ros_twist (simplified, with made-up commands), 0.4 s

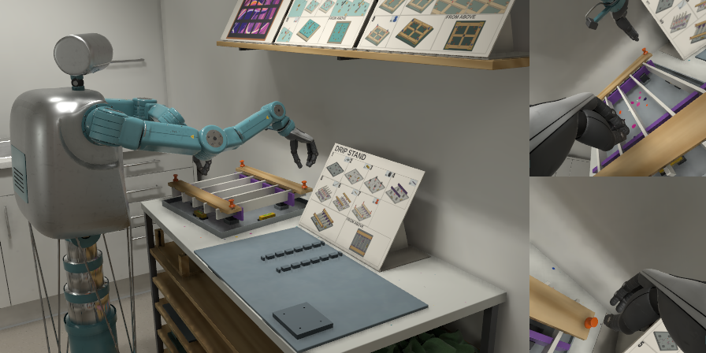R 723 -282 181, 2 -13 -99, 97 -22 5, 17, tips 16 30 125, 21 63 126, 4 61 126. L 430 -77 162, 1 0 -100, -100 -8 -1, 0, tips 14 -45 123, 24 -48 124, 4 -48 124. Base. Camera -474 -1719 687, 56 78 -28, 81 -59 -2

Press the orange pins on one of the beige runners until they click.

right_twist: {linear: {x: -0.012, y: -0.014, z: 0.036}, angular: {x: 0.21, y: -0.09, z: 0.43}}
right_gripper: {position: 0.000}
right_thumb: {thumb_x: 0.000, thumb_y: 0.016, thumb_z: 0.000}
right_index: {index_x: 0.000, index_y: -0.019, index_z: 0.000}
right_middle: {middle_x: 0.000, middle_y: -0.018, middle_z: 0.000}
left_twist: {linear: {x: 0.210, y: 0.137, z: 0.000}, angular: {x: 0.01, y: -0.06, z: -0.11}}
left_gripper: {position: 0.000}
left_thumb: {thumb_x: 0.000, thumb_y: 0.000, thumb_z: 0.000}
left_index: {index_x: 0.000, index_y: 0.000, index_z: 0.000}
left_middle: {middle_x: 0.000, middle_y: 0.000, middle_z: 0.000}
cmd_vel: {linear: {x: 0.000, y: 0.000}, angular: {z: 0.000}}
